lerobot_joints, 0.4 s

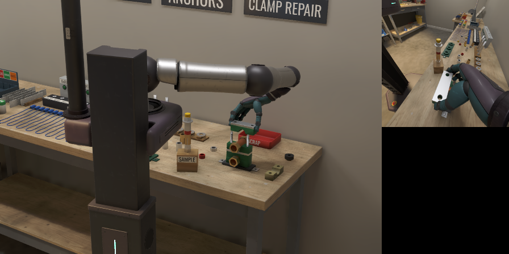R joints 65 94 77 59 -47 101 -76, 453 -224 180, -49 9 -87, 19 98 0, 85, tips 15 -1 125, 21 99 125, 4 100 125, -13 92 122, -28 94 107. Torso joints 844. Base. Camera -1503 -717 969, 88 31 -37, 34 -94 0
{"j1.pos": 65.4, "j2.pos": 94.3, "j3.pos": 77.2, "j4.pos": 58.7, "j5.pos": -47.2, "j6.pos": 100.7, "j7.pos": -76.3, "grip.pos": 89, "thumb_x.pos": 14.7, "thumb_y.pos": -0.9, "thumb_z.pos": 124.7, "index_x.pos": 21.4, "index_y.pos": 99.4, "index_z.pos": 124.7, "middle_x.pos": 4.2, "middle_y.pos": 99.8, "middle_z.pos": 125.0, "ring_x.pos": -12.8, "ring_y.pos": 92.5, "ring_z.pos": 121.9, "little_x.pos": -28.0, "little_y.pos": 93.7, "little_z.pos": 107.2, "t1.pos": 843.9, "forward.pos": 0.0, "left.pos": 0.0, "turn_left.pos": 0.0}

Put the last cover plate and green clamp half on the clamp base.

{"j1.pos": 58.3, "j2.pos": 95.7, "j3.pos": 76.8, "j4.pos": 51.8, "j5.pos": -46.6, "j6.pos": 100.2, "j7.pos": -76.9, "grip.pos": 74, "thumb_x.pos": 17.7, "thumb_y.pos": 49.9, "thumb_z.pos": 116.9, "index_x.pos": 20.0, "index_y.pos": 67.1, "index_z.pos": 125.2, "middle_x.pos": 4.3, "middle_y.pos": 82.2, "middle_z.pos": 124.7, "ring_x.pos": -12.8, "ring_y.pos": 92.7, "ring_z.pos": 122.0, "little_x.pos": -28.0, "little_y.pos": 94.2, "little_z.pos": 107.2, "t1.pos": 844.1, "forward.pos": 0.1, "left.pos": 0.1, "turn_left.pos": 0.0}
